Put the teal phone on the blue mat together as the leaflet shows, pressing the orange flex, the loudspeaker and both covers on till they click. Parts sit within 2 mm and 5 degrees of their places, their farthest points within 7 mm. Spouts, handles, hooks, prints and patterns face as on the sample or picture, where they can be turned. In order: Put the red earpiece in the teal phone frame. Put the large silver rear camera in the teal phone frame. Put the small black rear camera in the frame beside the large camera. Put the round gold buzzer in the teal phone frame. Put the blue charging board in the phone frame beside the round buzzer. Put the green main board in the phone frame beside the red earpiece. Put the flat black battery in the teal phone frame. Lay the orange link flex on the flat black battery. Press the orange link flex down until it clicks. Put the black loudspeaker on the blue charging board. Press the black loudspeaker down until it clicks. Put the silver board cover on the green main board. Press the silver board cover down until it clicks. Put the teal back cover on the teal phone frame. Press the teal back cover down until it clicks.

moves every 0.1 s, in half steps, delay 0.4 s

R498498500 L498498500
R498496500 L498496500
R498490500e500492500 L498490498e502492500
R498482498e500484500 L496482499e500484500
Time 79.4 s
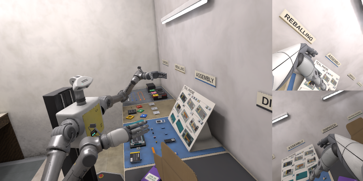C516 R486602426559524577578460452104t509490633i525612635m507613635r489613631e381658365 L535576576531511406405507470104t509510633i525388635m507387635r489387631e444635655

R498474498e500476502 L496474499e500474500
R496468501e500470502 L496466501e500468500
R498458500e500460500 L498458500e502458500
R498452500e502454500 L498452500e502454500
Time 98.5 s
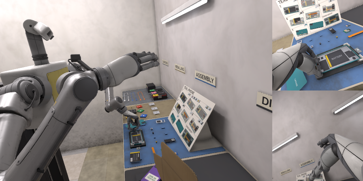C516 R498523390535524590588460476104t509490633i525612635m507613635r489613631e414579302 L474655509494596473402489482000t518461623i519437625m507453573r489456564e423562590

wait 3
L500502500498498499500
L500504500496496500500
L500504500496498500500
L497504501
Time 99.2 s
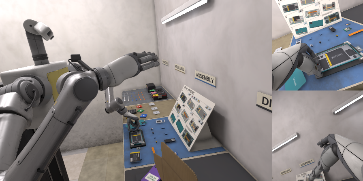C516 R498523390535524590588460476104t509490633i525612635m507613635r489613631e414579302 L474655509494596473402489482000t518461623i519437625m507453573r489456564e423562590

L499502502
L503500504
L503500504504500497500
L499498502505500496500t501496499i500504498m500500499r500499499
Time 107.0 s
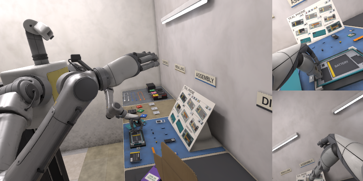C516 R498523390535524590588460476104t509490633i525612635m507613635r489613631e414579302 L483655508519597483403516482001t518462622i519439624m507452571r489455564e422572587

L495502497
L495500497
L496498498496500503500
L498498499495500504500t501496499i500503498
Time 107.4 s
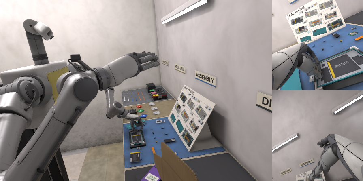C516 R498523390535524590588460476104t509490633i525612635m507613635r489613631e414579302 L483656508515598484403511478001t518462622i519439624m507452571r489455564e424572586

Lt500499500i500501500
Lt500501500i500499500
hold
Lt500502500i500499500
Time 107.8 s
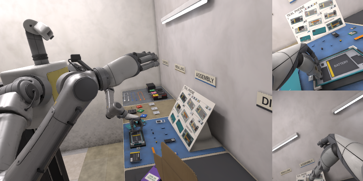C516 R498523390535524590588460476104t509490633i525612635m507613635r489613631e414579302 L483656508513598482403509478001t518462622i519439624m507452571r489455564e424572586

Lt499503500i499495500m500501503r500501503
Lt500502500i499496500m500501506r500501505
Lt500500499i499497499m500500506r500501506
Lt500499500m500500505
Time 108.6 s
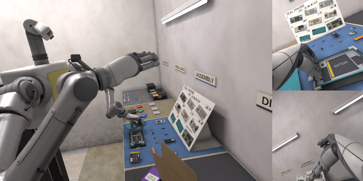C516 R498523390535524590588460476104t509490633i525612635m507613635r489613631e414579302 L483656508513598482403509479005t517465622i518434624m507453577r489456569e424572586

L499492502
L500484500
L510474499499500502500m500500501
L523468499r500500501
L548468496498500504500e534472496
L567476494494500506500e548472488
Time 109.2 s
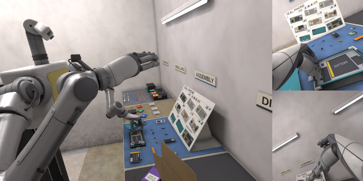C516 R498523390535524590588460476104t509490633i525612635m507613635r489613631e414579302 L483655508513598482403509479004t517464622i518434624m507453579r489456570e424571587

L580490491494498506500e551482482
L577502492494498506500e547496478
L563512494495500504500e538504477
L546520496498500504500m499500501
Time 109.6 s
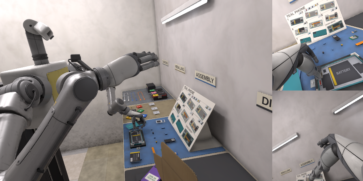C516 R497523390535524590588460476104t509490633i525612635m507613635r489613631e414579302 L490649507511598481403506478004t517464622i518434624m507453579r489456571e430566586

L525520500
L509518500
hold
L498502499498500499500
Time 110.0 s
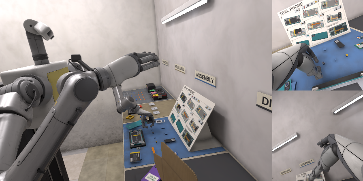C516 R498523390535524590588460476104t509490633i525612635m507613635r489613631e414579302 L505651505506597477403501478004t517464622i518434624m507453579r489456571e438566582

hold
hold
hold
hold
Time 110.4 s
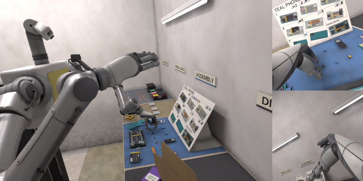C516 R498523390535524590588460476104t509490633i525612635m507613635r489613631e414579302 L507654505506597477403500478004t517464622i518434624m506454580r489456571e438567581

hold
L498498495
L501500489
L502508483
L502516483502500501500
L501516489
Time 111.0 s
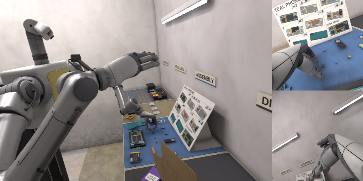C516 R498523390535524590588460476104t509490633i525612635m507613635r489613631e414579302 L507654505506597476403500478004t517464622i518434624m506454580r489456571e438568580

L500512496
L497506501
hold
hold
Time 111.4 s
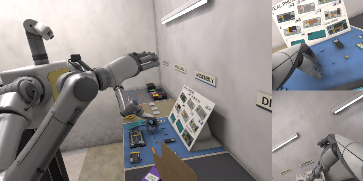C516 R498523390535524590588460476104t509490633i525612635m507613635r489613631e414579302 L508657502505597477403500478004t517464622i518434624m506454580r489456571e440571578

Lt500498500i500502500
Lt501495500i501505500
Lt501495500
Lt501495500i501505500
Lt501495500i500505500
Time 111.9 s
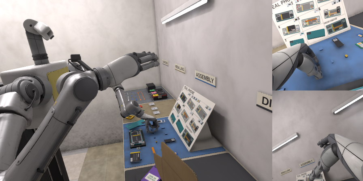C516 R498523390535524590588460476104t509490633i525612635m507613635r489613631e414579302 L508658502505597477403500478004t517464622i518434624m506454580r489456571e440572578

Lt501495500i500505500
Lt500498499i500502499
Lt501496498i501505497m500499498r500500498
Lm501500496r500500497
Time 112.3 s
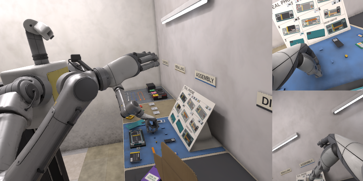C516 R498523390535524590588460476104t509490633i525612635m507613635r489613631e414579302 L508658502505597477403500478000t518459623i519439624m506454580r489456571e440572578

Lt501494498i501506497r500500497
Lm500500497r500500497
Lm500500497r500500497
L497492501
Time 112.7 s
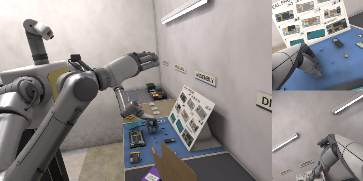C516 R498523390535524590588460476104t509490633i525612635m507613635r489613631e414579302 L508658502505597477403500478000t518458623i519439624m507453578r489456570e440572578

L497482501m500500497r500499497
L487468502501500498500e502480508
L471458502503500495500e495476513
L445460504509500491500
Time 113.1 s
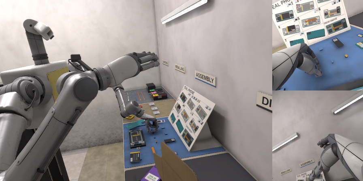C516 R498523390535524590588460476104t509490633i525612635m507613635r489613631e414579302 L508658502505597477403500478000t518458623i519439624m507453575r489456566e440571578

L424470506513500489500
L410488505514498487500
L410504505514498487500e463530509
L426522505510498490500e470534500
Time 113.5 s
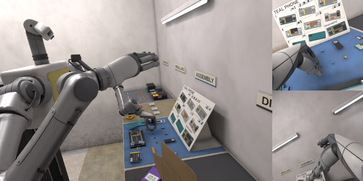C516 R498523390535524590588460476104t509490633i525612635m507613635r489613631e414579302 L504651502508597479403503478000t518458623i519439624m507453572r489455564e438567581

L450534504507500492500
L474532502504500497500
L489522499
L497510501
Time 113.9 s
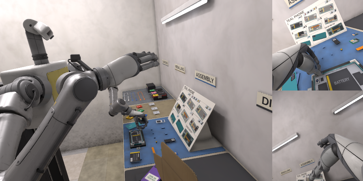C516 R497523390535524590588460476104t509490633i525612635m507613635r489613631e414579302 L487649504517598488404514477000t518458623i519439624m507453572r489455564e430573583

L499504502
hold
hold
hold
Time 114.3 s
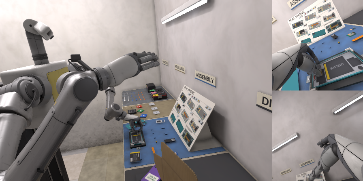C516 R498523390535524590588460476104t509490633i525612635m507613635r489613631e414579302 L483655504519598491404516477000t518458623i519439624m507453572r489455564e428577582

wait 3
L498502499
L498504499
L498504499500502500500
L498500499498502499500
L498500499494500499500
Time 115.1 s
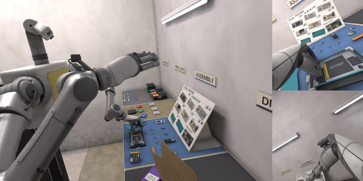C516 R498523390535524590588460476104t509490633i525612635m507613635r489613631e414579302 L483655504519598491404516477000t518458623i519439624m507453572r489455564e428577582

L497500501489500499500
L496500503485500499500
L495500504
L495500502495500502500
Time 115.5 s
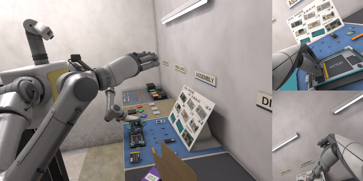C516 R498523390535524590588460476104t509490633i525612635m507613635r489613631e414579302 L483656504519598490404516478000t518458623i519439624m507453572r489455564e427577582

L499500502498500508500
L502500501498500512500t500495498i500505498m500499499e517482502
L502498501497500510500t500499499i500502499m500500499
Lt500501500i501500500m500501500
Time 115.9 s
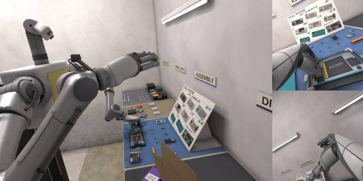C516 R498523390535524590588460476104t509490633i525612635m507613635r489613631e414579302 L482656504519596482404515477000t518458623i519439624m507453572r489455564e425576584

Li501499500m500501501
Lt500502500i500499500m500500501
Lt499504500i499497500m500500503r500501502
Lt499506499i499496499m500500505r500501504
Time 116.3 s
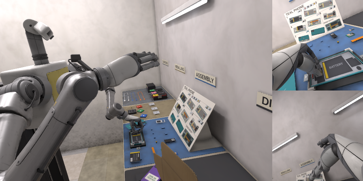C516 R498523390535524590588460476104t509490633i525612635m507613635r489613631e414579302 L483656504513597480403508476000t518458623i519439625m507453571r489455564e427574584

Lt499504499i499497499m500500503r500501506
Lm500500502
Lm500500502r500500503
hold
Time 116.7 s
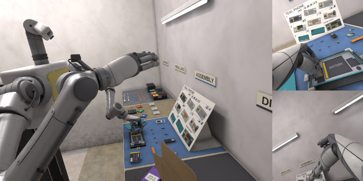C516 R498523390535524590588460476104t509490633i525612635m507613635r489613631e414579302 L483656504513597480403508476000t518461623i519437625m507454574r489456565e427574584

Lm500500502r500500501
Lm500499502
hold
Li500501500m500499502
L497498501
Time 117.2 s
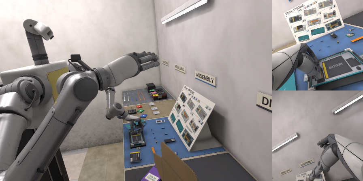C516 R498523390535524590588460476104t509490633i525612635m507613635r489613631e414579302 L483656504513597480403508476004t517464622i518434624m507453579r489457571e427574584

L497492501
L498482499500502500500
L509470491500510500500
L520462484497518501500
L529466477495528504500
L536474472494534503500e534456500
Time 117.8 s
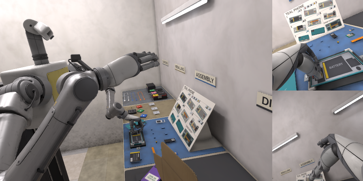C516 R498523390535524590588460476104t509490633i525612635m507613635r489613631e414579302 L482655504513597480403508477004t517464622i518435624m507453580r489457571e427573585

L540480469494536503500
L540486469493536505500
L540490469491536504500
L540492469492536502500
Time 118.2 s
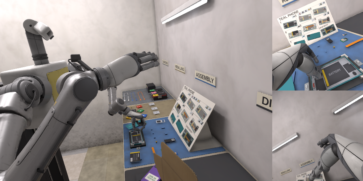C516 R498523390535524590588460476104t509490633i525612635m507613635r489613631e414579302 L488648499507597476400506495004t517464622i518435624m507453580r489457571e432565585

L540496469492536502500
L541500468494536503500
L540502465494536503500
L539504467494536503500
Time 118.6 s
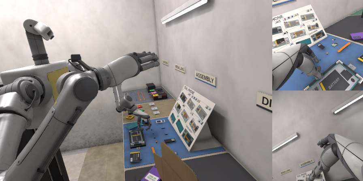C516 R498523390535524590588460476104t509490633i525612635m507613635r489613631e414579302 L496646492497595470402504521004t517464622i518435624m507453580r489457571e439559583

L541510468491536504500
L540514469491536504500
L537520470494532503500
L531526473496528503500
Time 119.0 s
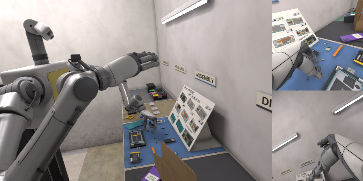C516 R498523390535524590588460476104t509490633i525612635m507613635r489613631e414579302 L506647484485593468413503549004t517464622i518435624m507453580r489457571e450555577

L519524483497518501500
L507518492498508499500
L500510500
L499502502500500500500
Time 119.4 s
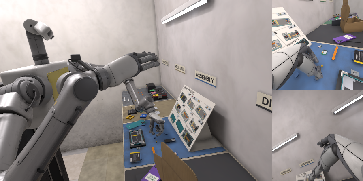C516 R498523390535524590588460476104t509490633i525612635m507613635r489613631e414579302 L512652478476592468425503566004t517464622i518435624m507453580r489457571e463554565

hold
hold
L497500501
hold
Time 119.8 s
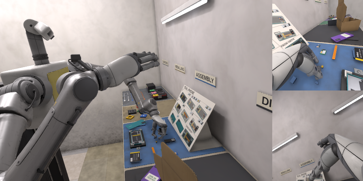C516 R498523390535524590588460476104t509490633i525612635m507613635r489613631e414579302 L514654477474591468427504569004t517464622i518435624m507453580r489457571e464556563

hold
hold
L495498497
L490500492
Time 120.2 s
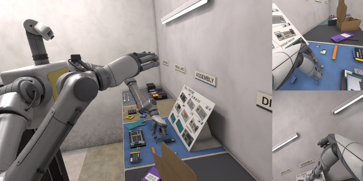C516 R498523390535524590588460476104t509490633i525612635m507613635r489613631e414579302 L514655477474591468427503568004t517464622i518435624m507453580r489457571e464556562

L485506490500502500500
L483514489
L486518492
L494514499
L499506502
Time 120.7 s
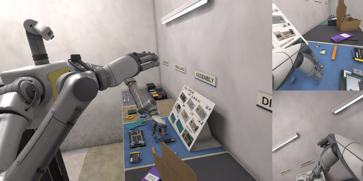C516 R498523390535524590588460476104t509490633i525612635m507613635r489613631e414579302 L513655476474591468427503568004t517464622i518435624m507453580r489457571e464557562

hold
hold
Lt500499500i500502500
Lt501496500i501505500
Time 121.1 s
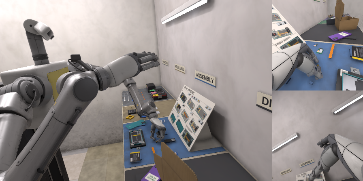C516 R498523390535524590588460476104t509490633i525612635m507613635r489613631e414579302 L511658475474591468428503569004t517464622i518435624m507453580r489457571e464560562

hold
Lt501496500i501505500
Lt500496501i500505500
Lt500496501i500505500
Lt500499500i500501499
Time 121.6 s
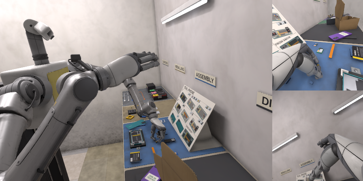C516 R498523390535524590588460476104t509490633i525612635m507613635r489613631e414579302 L511658475474591468428503569000t518461622i519438624m507453580r489457571e464560562

Lt500497497i501504497m500500498r500500499
L497500501t500496497m500500496r500500497
Lt501494498i501505498
Lm500500497r500500497
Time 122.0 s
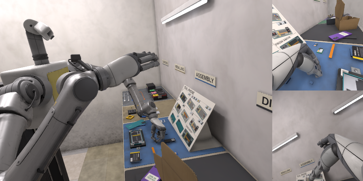C516 R498523390535524590588460476104t509490633i525612635m507613635r489613631e414579302 L511658475474591468428503569000t518459624i519441625m507453580r489457571e464560562

L497496501m500500497r500500497
L497490501m500500497r500500497
L497482501
L488468500500502500500i501506497m500500497r500499498
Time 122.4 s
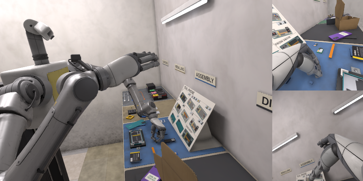C516 R498523390535524590588460476104t509490633i525612635m507613635r489613631e414579302 L511658475474591468428503569000t518459623i519441624m507453576r489457568e464560562

L474458502499506502500
L447456501499510506500
L425462500497514510500
L406476501498520512500
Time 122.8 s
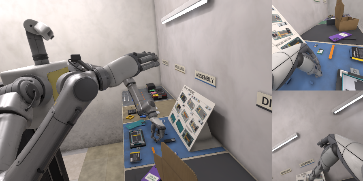C516 R498523390535524590588460476104t509490633i525612635m507613635r489613631e414579302 L510655475474591469428503569000t518459623i519441625m507453573r489456565e464557563

L399490501497522514500
L401506502497520514500
L410520501498518512500
L431530501499516511500e497526496
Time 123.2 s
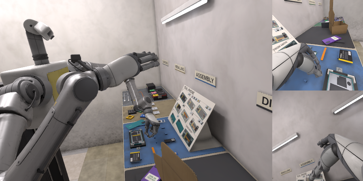C516 R498523390535524590588460476104t509490633i525612635m507613635r489613631e414579302 L495647474466589470435500576000t518459623i519441625m507453572r489455564e463548567

L453536499498512508500e500534491
L475532500
L493522501
L497510501
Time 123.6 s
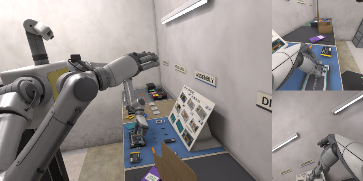C516 R498523390535524590588460476104t509490633i525612635m507613635r489613631e414579302 L477650475455586474445497584000t518459623i519441625m507453572r489455564e461549568

hold
hold
hold
hold
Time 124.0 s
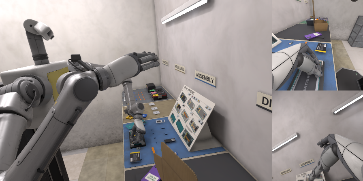C516 R498523390535524590588460476104t509490633i525612635m507613635r489613631e414579302 L474656475453584475448496585000t518459623i519441625m507453572r489455564e461554567

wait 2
L499500502
L499502502
L499504502
L499504502
L502502501
L502500501501500498500
hold
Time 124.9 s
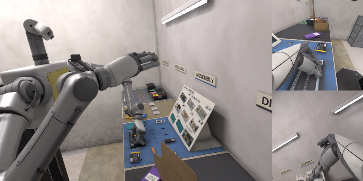C516 R498523390535524590588460476104t509490633i525612635m507613635r489613631e414579302 L474656475453584475448496585000t518459623i519441625m507453572r489455564e461554567

L499498502502500496500t500496498i500504498
Lt500499499i500501499
Lt500501500i500499500
hold
